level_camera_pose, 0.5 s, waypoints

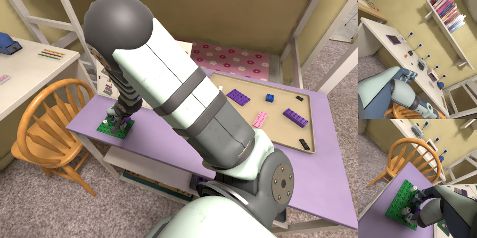R -231 541 382, -1 100 1, -83 -1 56, 27, tips 13 19 105, 20 59 105, 5 59 106, -8 34 55. L -505 333 37, -16 -9 98, 94 -31 12, 81, tips 13 10 103, 18 -89 104, 3 -89 105, -11 -90 102. Base. Head -47 53. Camera 589, 0 80 60, 100 0 0
R442635346499600501417499556027t500500500i500500500m500500500r500500500 L374583259484491598594469512081t500500500i500500500m500500500r500500500 B500500500 E500500

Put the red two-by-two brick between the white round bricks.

R442632346498600501417498556028t500499500m500501500 E501500
